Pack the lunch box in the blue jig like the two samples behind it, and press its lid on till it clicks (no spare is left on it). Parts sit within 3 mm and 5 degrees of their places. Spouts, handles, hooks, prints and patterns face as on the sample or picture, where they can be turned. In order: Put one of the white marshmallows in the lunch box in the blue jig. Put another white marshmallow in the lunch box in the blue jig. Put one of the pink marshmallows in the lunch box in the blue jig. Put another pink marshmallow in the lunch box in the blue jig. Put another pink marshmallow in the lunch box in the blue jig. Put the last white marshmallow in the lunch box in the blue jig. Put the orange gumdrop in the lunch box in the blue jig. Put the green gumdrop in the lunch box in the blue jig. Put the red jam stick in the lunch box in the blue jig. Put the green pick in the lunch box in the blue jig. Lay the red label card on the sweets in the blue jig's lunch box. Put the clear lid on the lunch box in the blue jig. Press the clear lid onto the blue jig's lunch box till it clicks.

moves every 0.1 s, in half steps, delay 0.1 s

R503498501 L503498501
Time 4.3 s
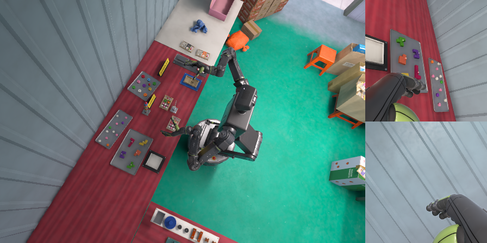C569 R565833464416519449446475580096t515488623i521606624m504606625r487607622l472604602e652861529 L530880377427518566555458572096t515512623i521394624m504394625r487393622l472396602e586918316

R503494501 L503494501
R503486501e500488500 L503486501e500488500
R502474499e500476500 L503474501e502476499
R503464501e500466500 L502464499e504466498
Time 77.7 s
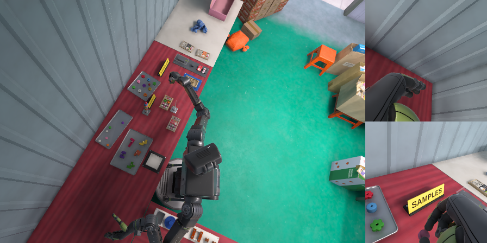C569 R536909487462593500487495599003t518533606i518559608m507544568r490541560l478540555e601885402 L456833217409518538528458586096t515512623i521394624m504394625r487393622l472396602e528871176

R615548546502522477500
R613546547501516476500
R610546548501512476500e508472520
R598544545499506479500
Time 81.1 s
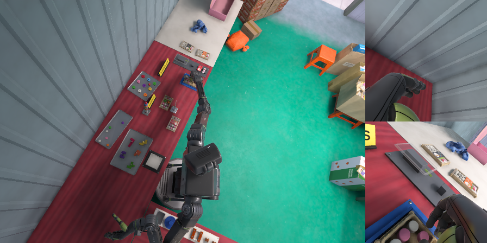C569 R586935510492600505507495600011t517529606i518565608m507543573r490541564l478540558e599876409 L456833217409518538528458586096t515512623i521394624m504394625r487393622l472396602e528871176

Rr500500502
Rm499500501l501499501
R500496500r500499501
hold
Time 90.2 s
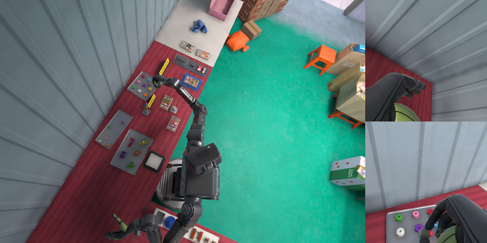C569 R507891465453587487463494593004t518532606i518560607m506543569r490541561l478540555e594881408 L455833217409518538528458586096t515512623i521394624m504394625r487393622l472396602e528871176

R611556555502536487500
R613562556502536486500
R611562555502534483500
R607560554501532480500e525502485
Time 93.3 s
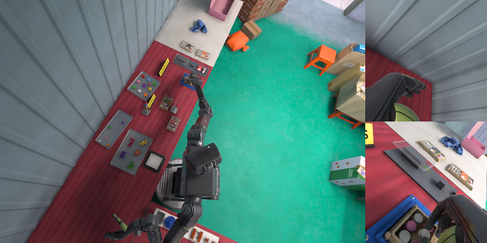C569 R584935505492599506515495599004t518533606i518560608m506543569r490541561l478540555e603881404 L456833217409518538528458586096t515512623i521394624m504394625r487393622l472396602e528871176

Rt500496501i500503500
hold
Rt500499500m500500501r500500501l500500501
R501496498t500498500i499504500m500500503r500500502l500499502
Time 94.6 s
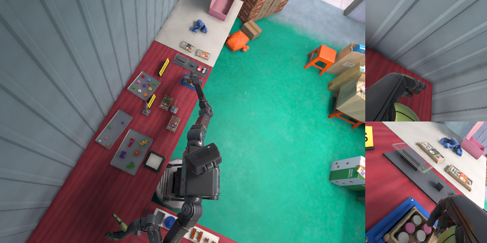C569 R584933505492599506515495599014t518526607i517567608m506543574r490540566l479539559e604880404 L456833217409518538528458586096t515512623i521394624m504394625r487393622l472396602e528871176

R494488484492500498500t497489505
R492492476488500497500t498495503i500504501
R491496472487500498500
R491496473487500498500e509494500
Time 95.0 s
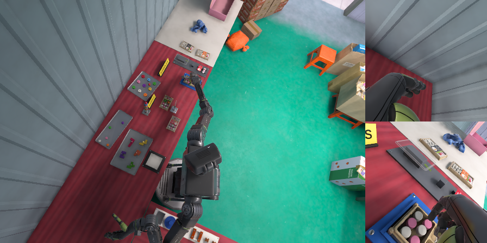C569 R583931502493600500515501599037t514511614i515583615m506543574r490540566l479539559e605880404 L456833217409518538528458586096t515512623i521394624m504394625r487393622l472396602e528871176

R492496479491500500500t501500500e509494500
R495496487496500500500
hold
R498498495
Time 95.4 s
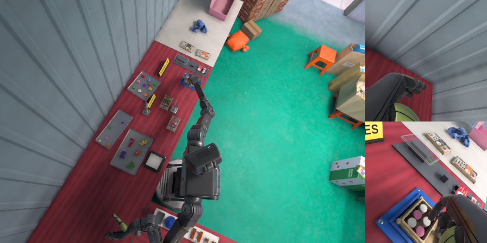C569 R582931498493600494515507599038t515511614i515583615m506543574r490540566l479539559e607879404 L456833217409518538528458586096t515512623i521394624m504394625r487393622l472396602e528871176

hold
R501498498
R500502500
R498506499
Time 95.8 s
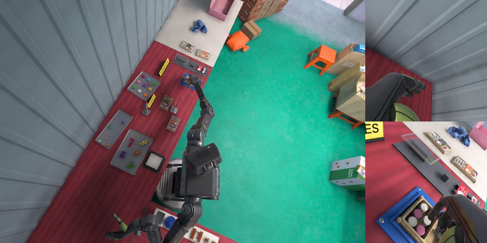C569 R582931497494600494515507599038t515511614i515583615m506543574r490540566l479539559e607879404 L456833217409518538528458586096t515512623i521394624m504394625r487393622l472396602e528871176

R498506499
R501506498
R500504496
hold
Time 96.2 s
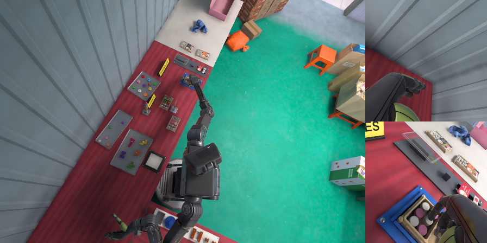C569 R582933498493600494515507599038t515511614i515583615m506543574r490540566l479539559e606880404 L456833217409518538528458586096t515512623i521394624m504394625r487393622l472396602e528871176

R501498494
hold
R500492496i499500500
R499486497
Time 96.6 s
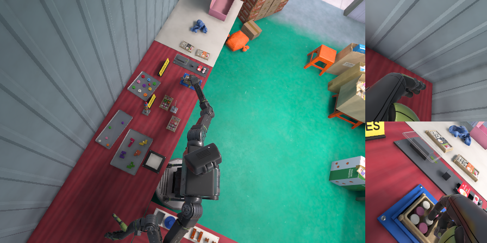C569 R582933497494600494515507599038t515511614i515583615m506543574r490540566l479539559e606880403 L456833217409518538528458586096t515512623i521394624m504394625r487393622l472396602e528871176

R502480501
R504476506
R506482516
R509490522
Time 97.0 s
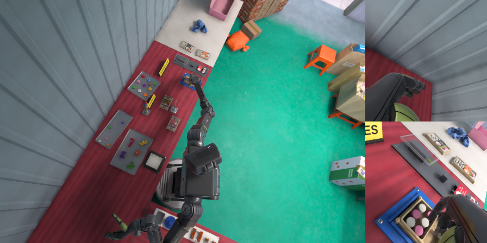C569 R582930497493600494515507599038t515511614i514583615m506543574r490540566l479539559e607879404 L456833217409518538528458586096t515512623i521394624m504394625r487393622l472396602e528871176

R509494522i501500500
R509494518
R505496509
hold
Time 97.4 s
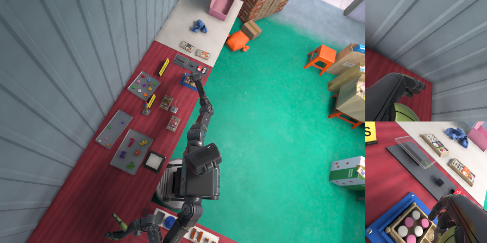C569 R584929502493600494515507599038t515511614i515583615m506543574r490540566l479539559e604876407 L456833217409518538529458586096t515512623i521394624m504394625r487393622l472396602e528871176

hold
R486484491t501504496i501494493
R470470483t501512493i501488493
R444458473501500503500i501489494
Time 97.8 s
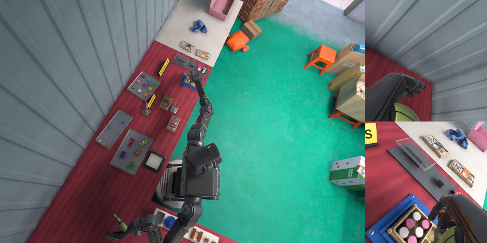C569 R582927502493600494515507599033t516513612i516579611m506543574r490540566l479539559e604876407 L456833217409518538528458586096t515512623i521394624m504394625r487393622l472396602e528871176

R421454462501500507500t501509496i501491499
R403450453500498513500t501502499i501495500
R394448447502494519500t501501499i501496500
R389446445502486523500e495514493
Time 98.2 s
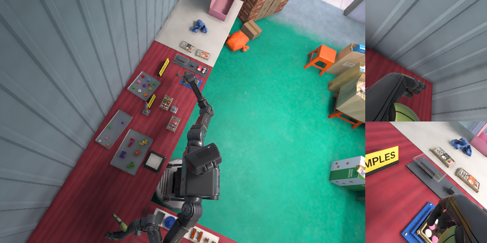C569 R564917494487599495514507599018t517523607i517569608m506543574r490540566l479539559e605878405 L456833217409518538528458586096t515512623i521394624m504394625r487393622l472396602e528871176

R390446447502480523500t500503500
R390448447500476522500t500504500
R388448446501472521500t500501500i500498500
R390448447501470521500t500501499i500497499m500500497r500500498l500500498
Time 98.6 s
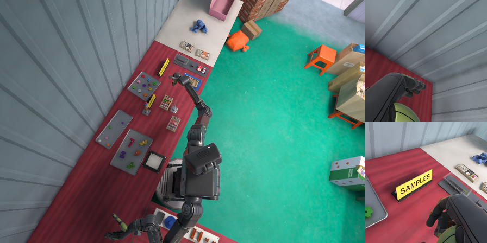C569 R540906482471596494498506600014t517526607i518567608m506543574r490540566l479539559e602881404 L456833217409518538528458586096t515512623i521394624m504394625r487393622l472396602e527871177

R390448447500468518500i500499500m500501500r499500500l501500500e472492517
R390448447498468517500t500502500i499501500m500500501r500500501e469484523
R391448445499466515500r500500501l500500501
R390450443498464514500i500501500
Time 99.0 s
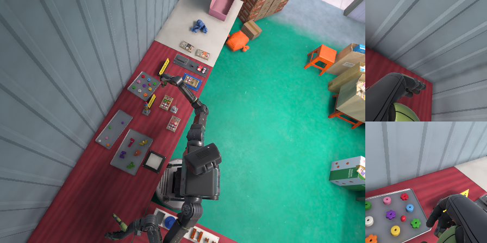C569 R515896471462591486474504596013t517527606i517566608m506543574r490540566l479539559e596880408 L455833217409518538528458586096t515512623i521394624m504394625r487393622l472396602e527871177

R389454440498462513500
R393464436499460511500
R396474430501460507500
R399484420500460504500
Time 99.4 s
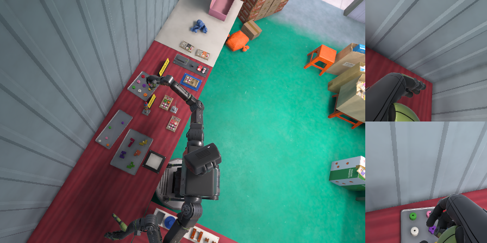C569 R491888457461588473447502585012t517528606i518567608m506543575r490540566l478539559e586875414 L455833217409518538528458586096t515512623i521394624m504394625r487393622l472396602e527871176

R403494411500460504500e456468519
R414510406503460504500
R423524401504462502500
R429536397506462501500
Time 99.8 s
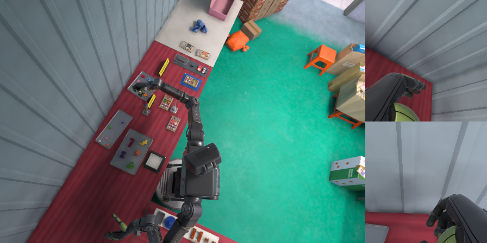C569 R471889437469588464424500565012t517528606i518567608m506543575r490540566l478539559e576868418 L455833217409518538528458586096t515512623i521394624m504394625r487393622l472396602e528871176

R435544396506462501500
R438550393509462500500
R438552393512464499500
R438554393513466500500
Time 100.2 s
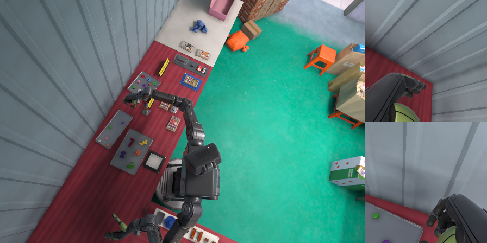C569 R457899415481590462409498541012t517528606i518567608m506543575r490540566l478539559e564872415 L455833217409518538528458586096t515512623i521394624m504394625r487393622l472396602e528871176

R442552394514468498500
R442552394516472499500
R442552394518474500500
R442554394520476501500
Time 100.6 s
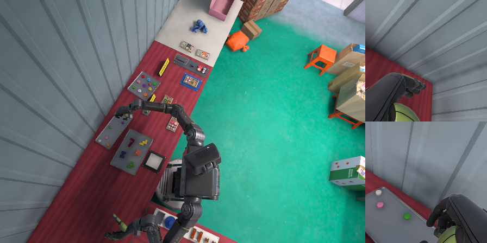C569 R444911393490595469402496519012t517528606i518567608m506543575r490540566l478539559e549880406 L455833217409518538528458586096t515512623i521394624m504394625r487393622l472396602e528871176

R444552395521480501500
R444552395522488500500
R445552398521494499500
R450546405518498500500
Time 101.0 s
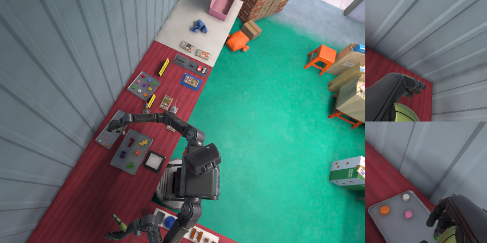C569 R432924371495598483400496505012t517528606i518567608m506543575r490540566l478539559e535885393 L455833217409518538528458586096t515512623i521394624m504394625r487393622l472396602e528871176

R457540419515500501500
R470528443
R481518462
R493508483
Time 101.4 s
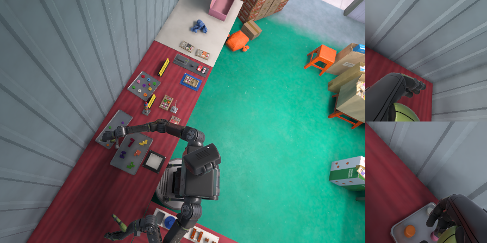C569 R423932355495600492400496504012t517528606i518567608m506543575r490540566l478539559e524887379 L455833216409518538528458586096t515512623i521394624m504394625r487393622l472396602e528871176

hold
hold
hold
R502498501
hold
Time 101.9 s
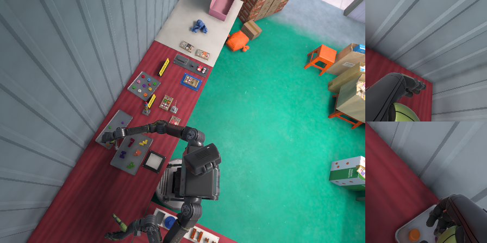C569 R422933354495599491400495505012t517528606i518567608m506543575r490540566l478539559e523887376 L455833217409518538528458586096t515512623i521394624m504394625r487393622l472396602e528871176

R504498502
hold
R503498504
hold
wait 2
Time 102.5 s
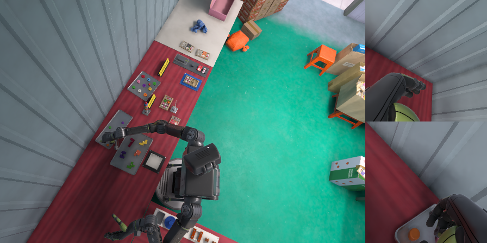C569 R422933354495599491400495505012t517528606i518567608m506543575r490540566l478539559e523887377 L455833217409518538528458586096t515512623i521394624m504394625r487393622l472396602e528871176

R498508495
R494516490
R494520488
R495520491
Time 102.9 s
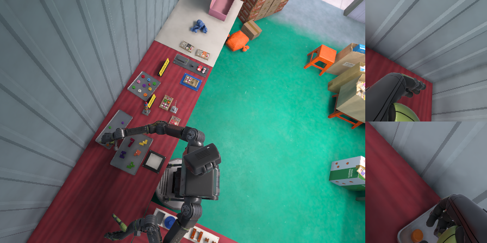C569 R422935353495600491400495505012t517528606i518567608m506543575r490540566l478539559e522887375 L455833217409518538528458586096t515512623i521394624m504394625r487393622l472396602e528871176

R500520496
R501516498t500505500i500495500
R503510499
Ri500495500
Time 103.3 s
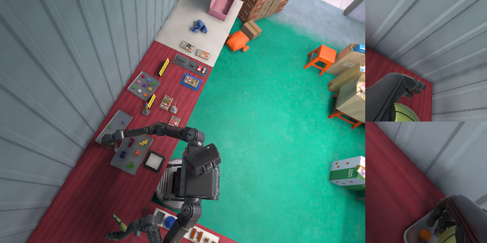C569 R421939352495600491400495504011t517528606i518566608m506543575r490540566l478539559e522888373 L455833217409518538528458586096t515512623i521394624m504394625r487393622l472396602e528871176

R502498501t501500500i500499500
Rt501499499i501498499m500500498r500500499l501500499
Rm500500497r500500497l501500498
Rt500501499i500497499m500500497l501500497
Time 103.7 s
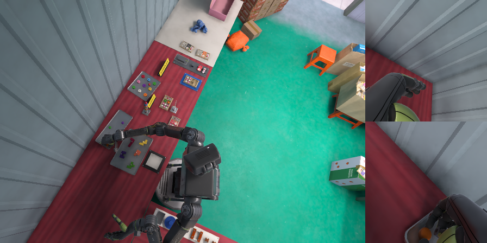C569 R421940351495599491400495504008t518530606i518563608m506543573r490540566l479539559e522888372 L455833217409518538528458586096t515512623i521394624m504394625r487393622l472396602e528871176

Rm500500497r500500497
Rt500502500m500500497r500501498l500501498
R502496501r500501498
R503494504m500501498l500501499
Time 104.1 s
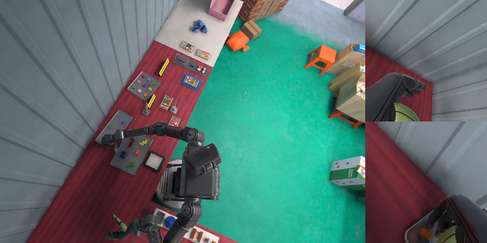C569 R421940351495599491400495504007t518531606i518562608m506543570r490540562l479539556e522888372 L455833217409518538528458586096t515512623i521394624m504394625r487393622l472396602e528871176

R505478507t500502499i501497499
R511462514
R524448538497500501500
R540442564493500501500
